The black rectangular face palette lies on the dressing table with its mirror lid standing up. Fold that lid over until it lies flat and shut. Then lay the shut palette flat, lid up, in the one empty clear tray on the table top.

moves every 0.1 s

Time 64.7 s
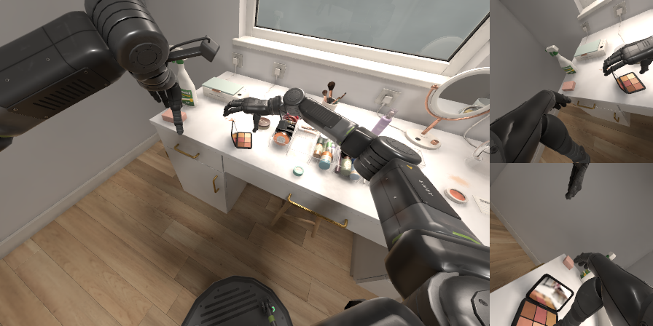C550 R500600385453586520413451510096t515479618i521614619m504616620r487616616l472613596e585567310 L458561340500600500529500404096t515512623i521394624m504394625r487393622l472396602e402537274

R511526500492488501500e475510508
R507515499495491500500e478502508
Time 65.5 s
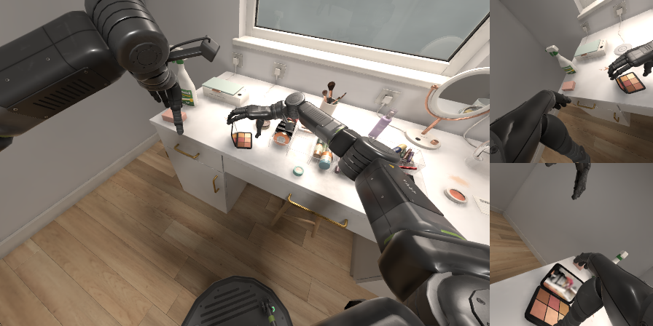C550 R502606384451587509413451503096t515479618i521614619m504616620r487616616l472613596e577570312 L458561340500600500529500404096t515512623i521394624m504394625r487393622l472396602e402537274

R497511499
R495517499
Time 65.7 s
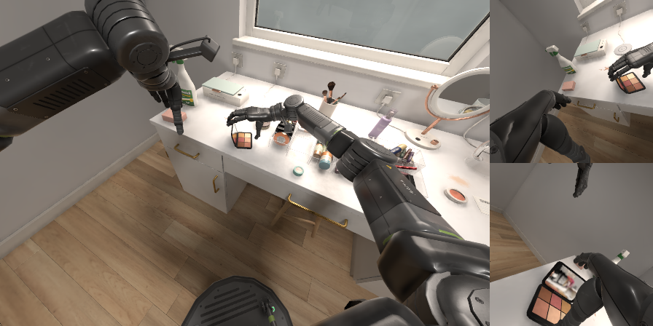C550 R502609385451587509413451503096t515479618i521614619m504616620r487616616l472613596e576571312 L458561340500600500529500404096t515512623i521394624m504394625r487393622l472396602e402537274

R494517499
R495511498
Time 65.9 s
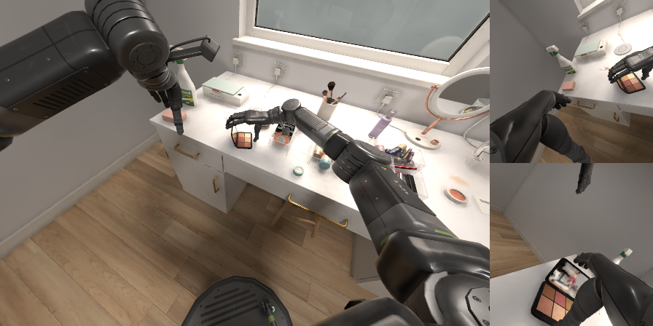C550 R501613385451587508413451503096t515479618i521614619m504616620r487616616l472613596e574573312 L458561340500600500529500404096t515512623i521394624m504394625r487393622l472396602e402537274

hold
hold
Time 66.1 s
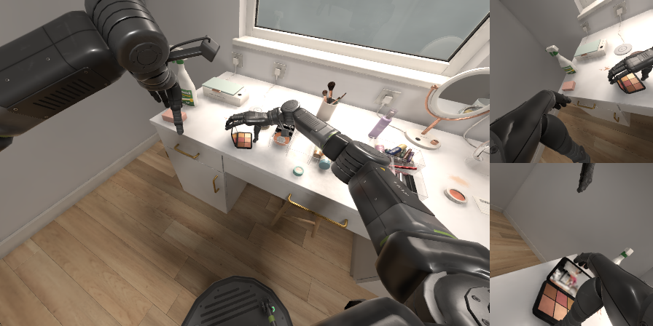C550 R500613385452587509413451503096t514479618i521614619m504616620r487616616l472613596e574573312 L459561340500600500529500404096t515512623i521394624m504394625r487393622l472396602e402537274

hold
hold
Rt501500500i500488505m500488504r500487505
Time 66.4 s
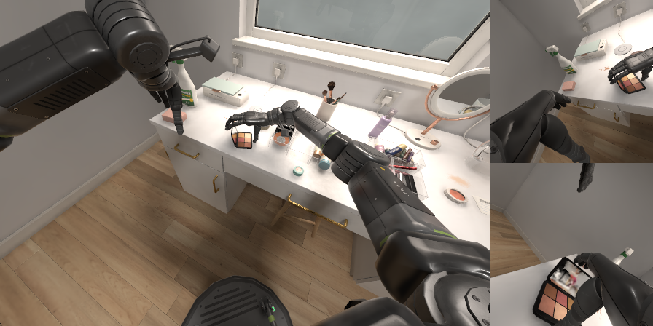C550 R501613385452587509413451503096t514479618i521614619m504616620r487616616l472613596e574573312 L459561340500600500529500404096t515512623i521394624m504394625r487393622l472396602e402537274

Ri501485505m500485503r499485505
Ri502485505m499486503r498485504
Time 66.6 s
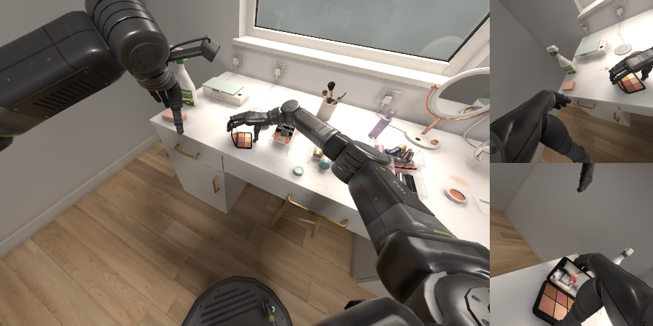C550 R501613385452587509413451503096t514479618i521603623m504604623r487604620l472613596e574573312 L459561340500600500529500404096t515512623i521394624m504394625r487393622l472396602e402537274

Ri503484503m498489503r495484503
Ri505484503m499485500r497484502
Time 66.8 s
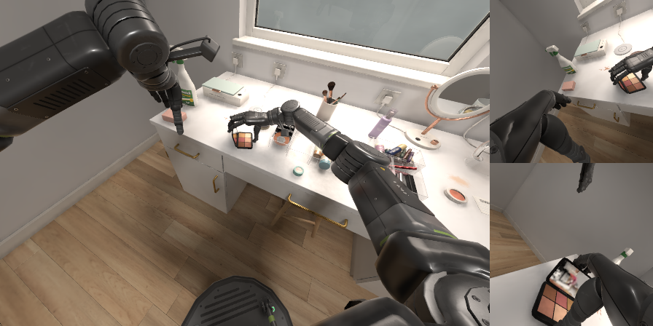C550 R500613385451587509413451503096t515478618i523598625m503598625r484596622l471613596e574573312 L459561340500600500529500404096t515512623i521394624m504394625r487393622l472396602e402537274

Ri505484502m500485500r496484501
R500500499i504484501m501485499r500485500
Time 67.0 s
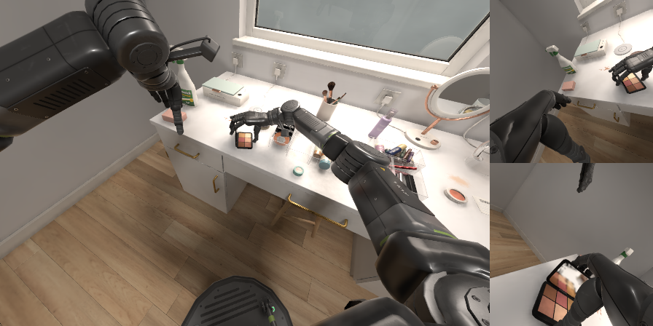C550 R500613385452587509413451503095t515478618i526589626m503589624r484588623l471613596e574573312 L459561340500600500529500404096t515512623i521394624m504394625r487393622l472396602e402537274

Ri501484500m501486498r501485499
Ri498485499m501486497r502485498
